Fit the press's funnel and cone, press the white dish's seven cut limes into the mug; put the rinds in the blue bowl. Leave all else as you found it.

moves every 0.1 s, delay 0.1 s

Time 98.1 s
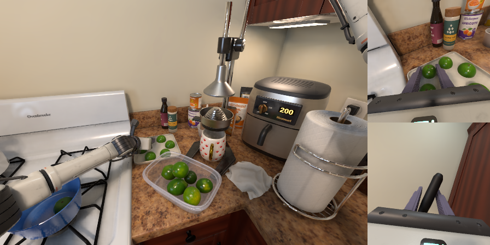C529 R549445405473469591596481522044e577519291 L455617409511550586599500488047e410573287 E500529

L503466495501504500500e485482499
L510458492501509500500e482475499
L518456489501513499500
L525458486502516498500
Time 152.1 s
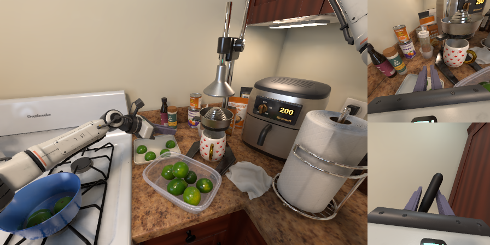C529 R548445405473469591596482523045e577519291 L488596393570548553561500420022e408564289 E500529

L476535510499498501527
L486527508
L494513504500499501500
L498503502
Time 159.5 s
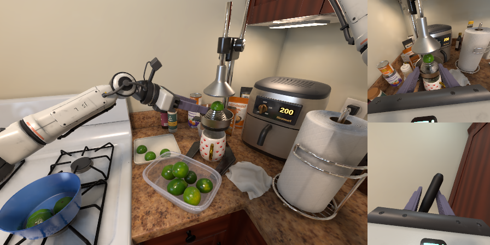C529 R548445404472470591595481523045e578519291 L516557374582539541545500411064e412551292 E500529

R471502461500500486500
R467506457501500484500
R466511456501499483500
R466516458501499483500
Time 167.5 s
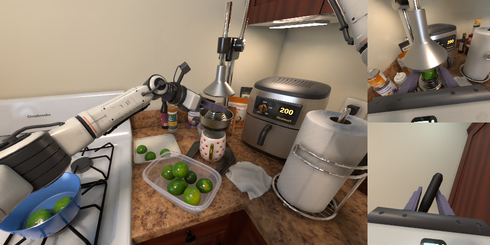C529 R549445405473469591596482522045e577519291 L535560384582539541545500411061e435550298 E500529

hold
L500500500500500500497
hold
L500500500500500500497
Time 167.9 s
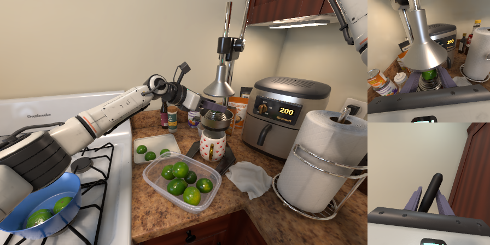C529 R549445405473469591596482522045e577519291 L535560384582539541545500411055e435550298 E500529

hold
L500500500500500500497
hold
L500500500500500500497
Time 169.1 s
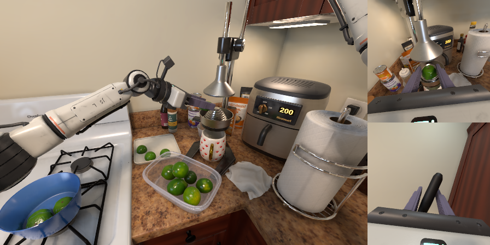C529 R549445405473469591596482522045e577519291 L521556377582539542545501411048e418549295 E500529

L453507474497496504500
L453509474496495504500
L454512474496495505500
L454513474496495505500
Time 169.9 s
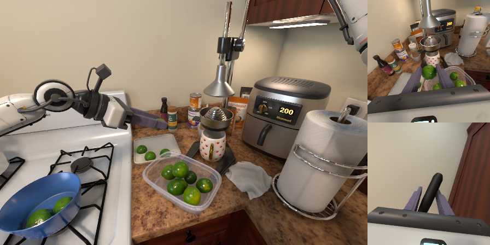C529 R549445405473469591596482522045e577519291 L480564355570551549558499419048e381547270 E500529

L455512473496496503500
L454512474497496504500
L454511473497496504500
L454510473497496503500
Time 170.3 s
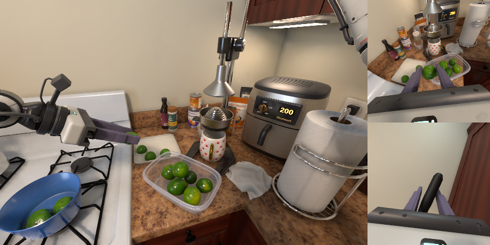C529 R549445405473469591596482522045e577519291 L457569341563558552564498424048e367548247 E500529

L454509473497497503500
L454509473497496503500
L455509473496496503500
L455508474496496504500
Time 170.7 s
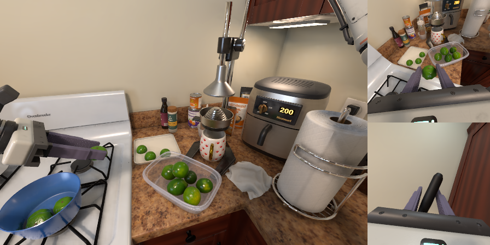C529 R549445405473469591596482522045e577519291 L440573331558562553569498427048e363547231 E500529

L454509474497496504500
L454511474497495504500e501498460
L459518478496494505500
L467527484496493505500
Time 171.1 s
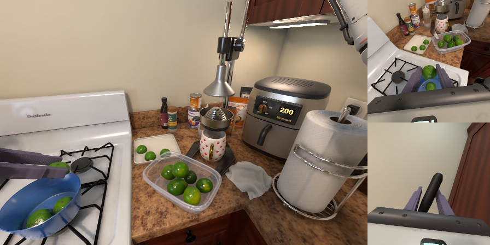C529 R549445405473469591596482522045e577519291 L419577319551567554574499432048e363545212 E500529

L483536494497495504500
L498540502
L504535505
L503526504
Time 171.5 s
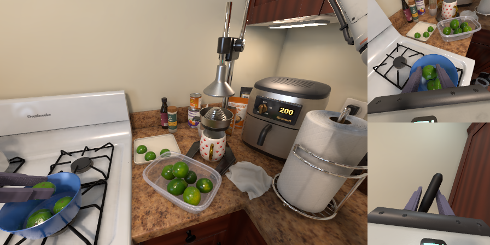C529 R549445405473469591596482522045e577519291 L411592316543572555578500438048e364544206 E500529

L501514502
hold
hold
hold
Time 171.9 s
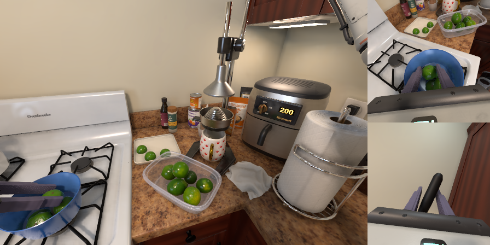C529 R549445405473469591596482522045e577519291 L412599317543572555578500438048e364544207 E500529

L500500500500500500507
hold
hold
hold
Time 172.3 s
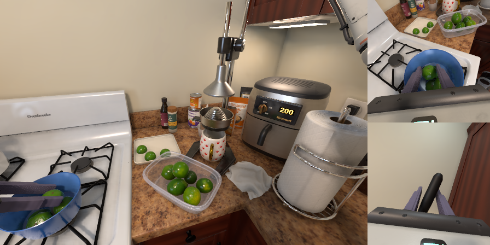C529 R549445405473469591596482522045e577519291 L412599317543572555578500438055e364544208 E500529

hold
hold
L499492498
L497477496
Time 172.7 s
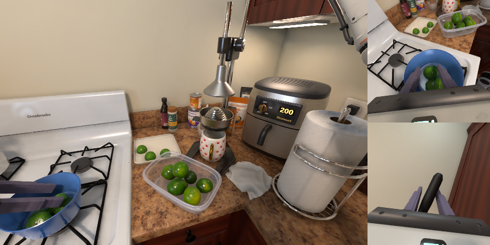C529 R549445405473469591596482522045e577519291 L412599317543572555578500438055e363544207 E500529

L500467500500499500500
L508466510500498500500
L519476523500496500500
L529492534500494500500
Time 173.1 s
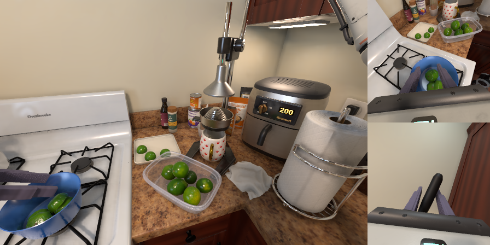C529 R549445405473469591596482522045e577519291 L413587318542572555579500439055e363544209 E500529

L535504538500494499500
L537509539500494499500
L537510539501493500500e506508556
L537511538501492500500
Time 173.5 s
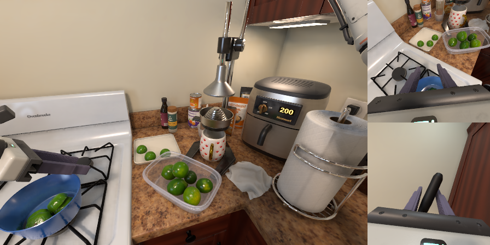C529 R549445405473469591596482522045e577519291 L427586333538572558584499446055e363548230 E500529

L536512538501491500500
L536514537500491500500
L535515537500490500500
L534517537501489500500
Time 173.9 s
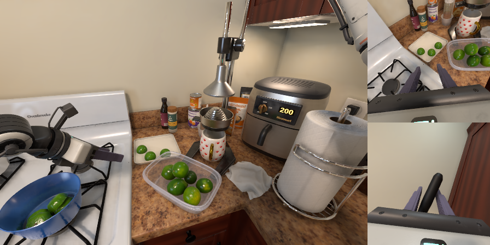C529 R549445405473469591596482522045e577519291 L443591350530572563590500457055e371551255 E500529

L533521536501488500500
L529524536500487501500e539510543
L523525533500486501500e538509536
L515524526500487500500
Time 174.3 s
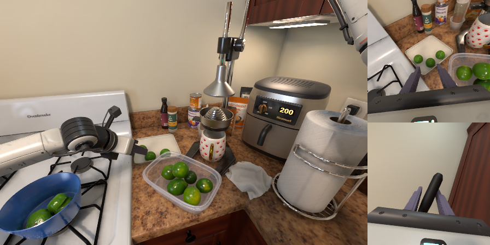C529 R549445405473469591596482522045e577519291 L458600366518572567597500474055e386556275 E500529

L507519516500491500500
L501509507
L499502502
hold
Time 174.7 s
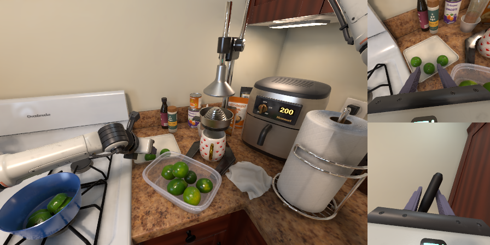C529 R549445405473469591596482522045e577519291 L462607374509572569599500487055e396559283 E500529

hold
L501508505500500500505
L501516511
L501519513
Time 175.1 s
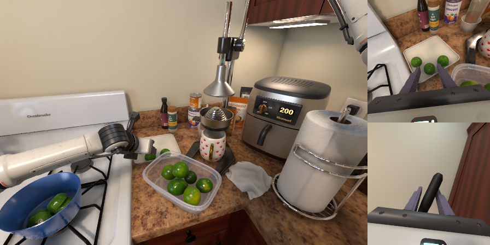C529 R549445405473469591596482522045e577519291 L462608375509572569599500487055e396560283 E500529

L501518513
L502515511
L501512509
L500506505
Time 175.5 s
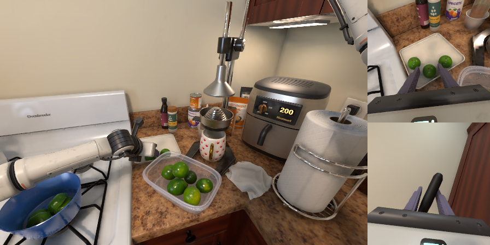C529 R549445405473469591596482522045e577519291 L463616381509572569599500487060e400564285 E500529

hold
L500500500
hold
L500500500500500500497
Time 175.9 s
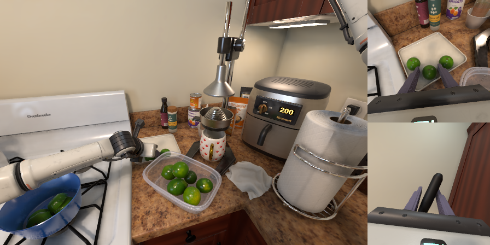C529 R549445405473469591596482522045e577519291 L463618382509572569599500487060e401564285 E500529

hold
hold
L500500500500500500497
hold
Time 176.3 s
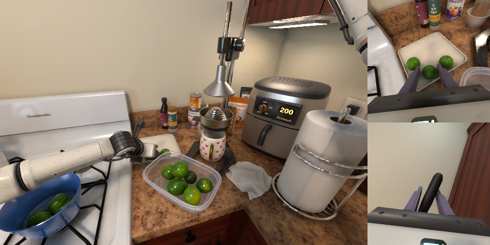C529 R549445405473469591596482522045e577519291 L463618382509572569599500487057e401564285 E500529

L500500500500500500497
hold
L500500500500500500497
hold
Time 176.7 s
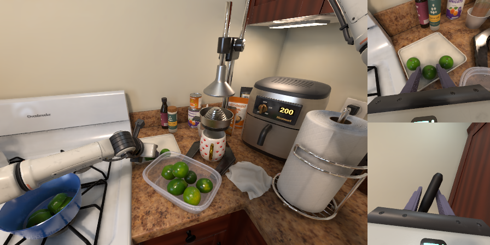C529 R549445405473469591596482522045e577519291 L463618382509572569599500487051e401564285 E500529

L500500500500500500497
hold
hold
L500497500
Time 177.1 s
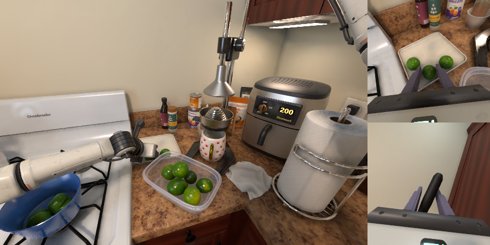C529 R549445405473469591596482522045e577519291 L463618382509572569599500487048e401564285 E500529

L500484498500501500500
L501469496501503500500
L506463496503509498500
L511464498504514496500
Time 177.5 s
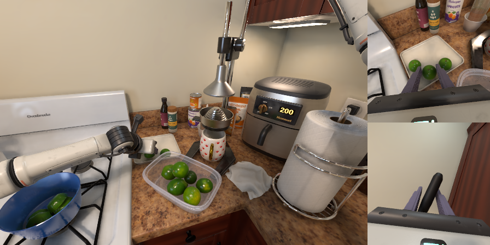C529 R549445405473469591596482522045e577519291 L463611381511571569599500485048e399562285 E500529

L517465499505517496500e488487494
L523466498506518496500e491486496
L528465497506518496500e497491499
L531463495505518496500e500491501
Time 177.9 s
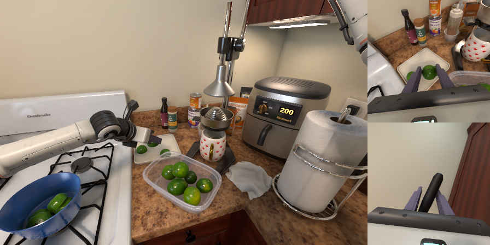C529 R549445405473469591596482522045e577519291 L470595380531565569592497461048e394556282 E500529

L535461493505518495500
L537459492506517495500
L538458491507517495500
L539458490507517495500
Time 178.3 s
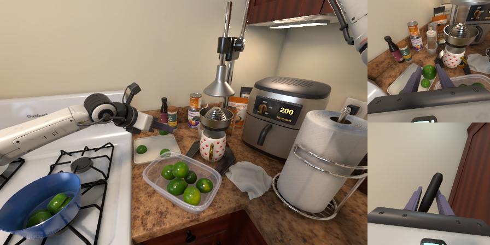C529 R549445405473469591596482522045e577519291 L485578377553557563578495438048e396552284 E500529

L541461491506517495500
L542464493507517495500
L544470498507517495500
L545478505506515495500
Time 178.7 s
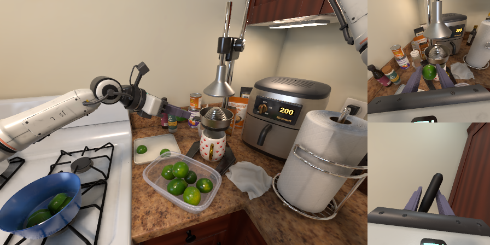C529 R549445405473469591596482522045e577519291 L503561373572546551559497419048e403551288 E500529

L543489512504510497500
L540498516503504499500
L536501517502501499500
L532503517
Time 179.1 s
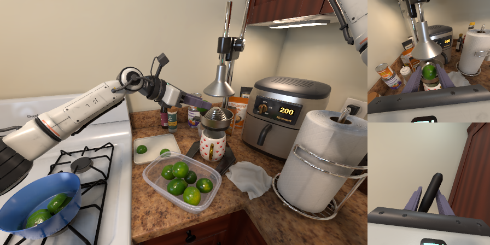C529 R549445405473469591596482522045e577519291 L522555378582540541545500411048e421551295 E500529

L524504514
L517503509
L508501505
hold
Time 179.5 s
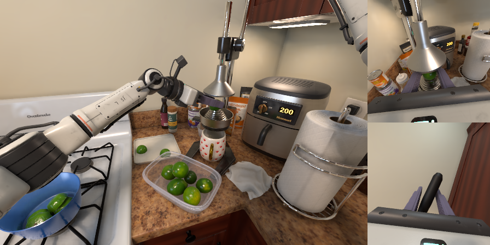C529 R549445405473469591596482522045e576519291 L534556383582539541545500411048e434550298 E500529

hold
hold
L500501500500500500516
hold
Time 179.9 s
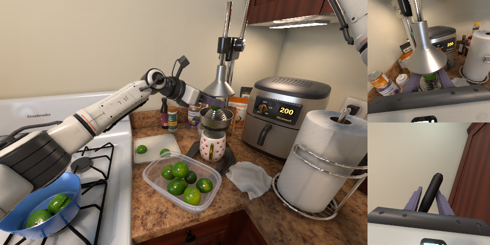C529 R548445405473469591596482522045e577519291 L534556384582539542545500411048e435550298 E500529

hold
hold
hold
hold
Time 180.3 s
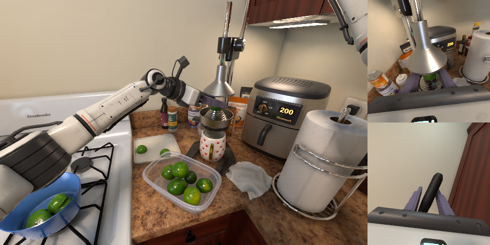C529 R549445405473469591596482522045e577519291 L534556384582539542545500411064e435550298 E500529

L498500499
L489498495
L479498490
L470500485
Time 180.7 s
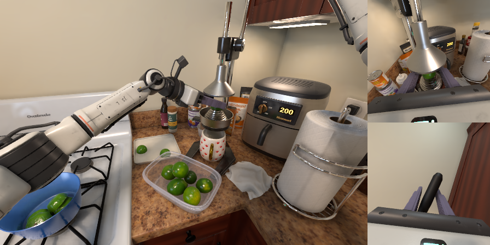C529 R549445405473469591596482522045e576519291 L532556383582539542545500411064e432550297 E500529

L466502483
L469503484
L476503487
L487502492
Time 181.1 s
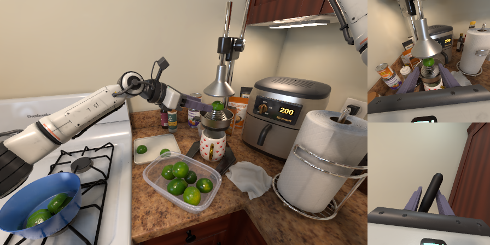C529 R548445405473469591596482522045e577519291 L519556376582539542546501411064e416553294 E500529

hold
hold
hold
R490499488500500496500
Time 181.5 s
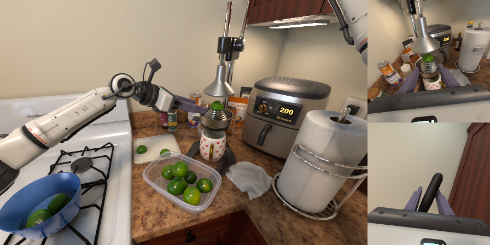C529 R549445405473469591596482522045e577519291 L515557374582539542545500411064e413554292 E500529

R480498475500500491500
R474500465500500487500
R469503458501500485500
R466508456501499484500
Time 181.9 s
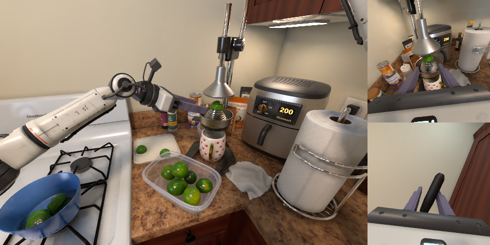C529 R540445394469473591592468522046e584523290 L515557374582539542545500411064e412554292 E500529

R467513458501499483500
R468519459502499482500
R468523461502499481500
R470527464502498481500
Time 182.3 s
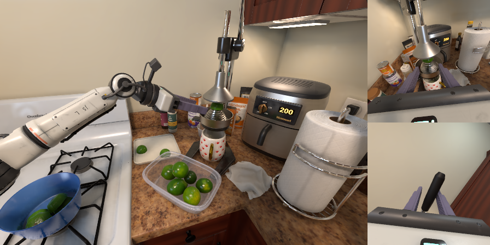C529 R529450377464478591583449521046e589525289 L515557374582539542545500411064e413554293 E500529

R472530466502498481500
R474533470503498481500
R476535473503498481500
R478536476503498481500
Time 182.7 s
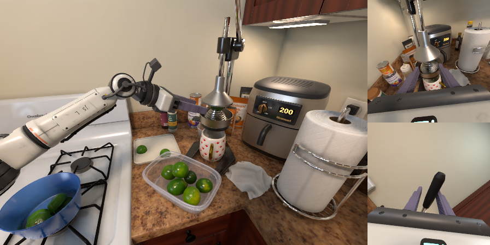C529 R519462362458485590566427518046e596527287 L515557374582539542545500411064e412554293 E500529

R481537478504498481500
R483539481504497481500
R485540483504497482500
R487541485505497482500
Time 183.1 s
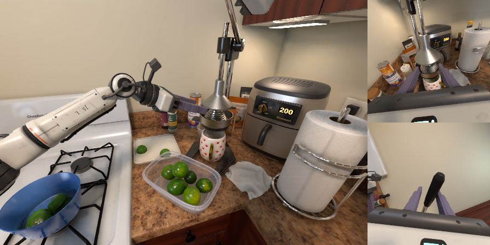C529 R512477351453491588544411514046e601531285 L515557374582539542545500411064e413554293 E500529

R489542488505497482500
R491542490505497482500
R493542492505497482500
R495541494505497483500e513509491
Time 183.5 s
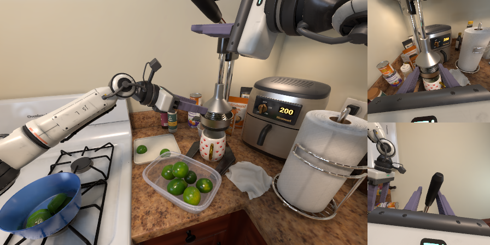C529 R508496345447497585516401506045e609537281 L515557374582539542545500411064e413554293 E500529

R497539496505497484500e513507490
R499534498504498486500
R498539498502497487500
R499538500503497488500
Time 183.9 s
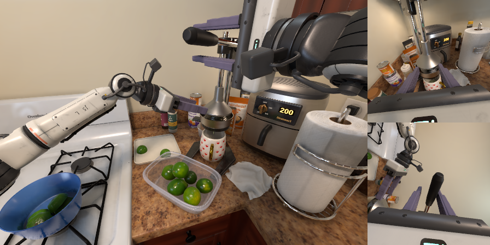C529 R508507343445500583497400498048e613539278 L516557374582539542545500411064e413554293 E500529

R500538501503497488500
R501535502503497488506
R501533503502498489500
R500530502499499492500
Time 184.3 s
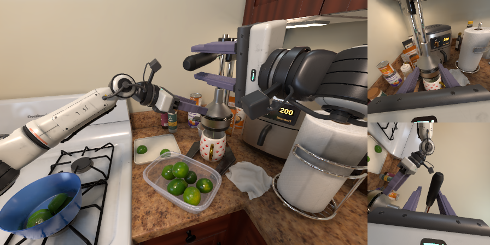C529 R508515344442502581483402490050e616542275 L516557374582539542545500411064e413554293 E500529

R500530502497499494490
R500531502497499495493
hold
hold
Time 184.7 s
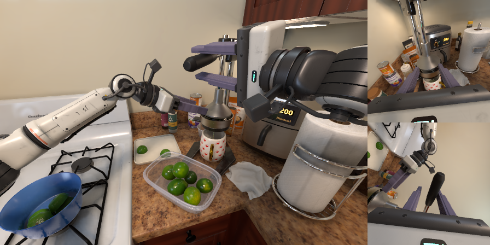C529 R508515344442502581480403488050e617542275 L516557374582539542545500411064e413555293 E500529

hold
hold
hold
hold
